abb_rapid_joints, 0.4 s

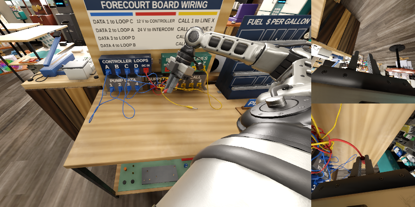R joints 44 87 -38 107 111 -82 -58, 379 -357 182, 10 42 -90, -97 23 0, 12. L joints 69 84 -55 129 68 -73 47, 445 329 242, 65 0 -76, 0 100 0, 27. Torso joints 444. Base. Head -40 43. Camera 104 -53 472, 56 -47 -68, -64 -77 0
T_ROB_R: MoveAbsJ [43.7,87.1,-37.9,107.1,111.5,-82.2,-58.2], vmax, fine, tool0;
T_ROB_R: g_MoveTo 12.1;
T_ROB_L: MoveAbsJ [68.5,83.7,-55.2,129.3,68.0,-73.4,46.8], vmax, fine, tool0;
T_ROB_L: g_MoveTo 26.7;
Set_torso [444.0];
Set_base [0.0,0.0,0.0];
Set_head [-39.9,43.0];

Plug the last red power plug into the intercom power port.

T_ROB_R: MoveAbsJ [42.4,92.4,-38.2,108.7,112.9,-72.3,-44.7], vmax, fine, tool0;
T_ROB_R: g_MoveTo 0.5;
Set_head [-39.8,43.0];
